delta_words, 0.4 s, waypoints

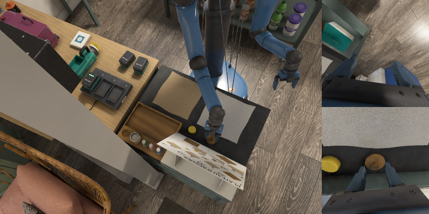R 93 1384 378, -10 95 -29, 94 0 -34, 50. L 533 1362 666, 1 97 -26, 100 0 4, 94. Base. Camera 2278, -13 91 39, 99 14 0

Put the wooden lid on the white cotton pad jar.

R left 1 down 12 near 3 tipaway 0 B500500500
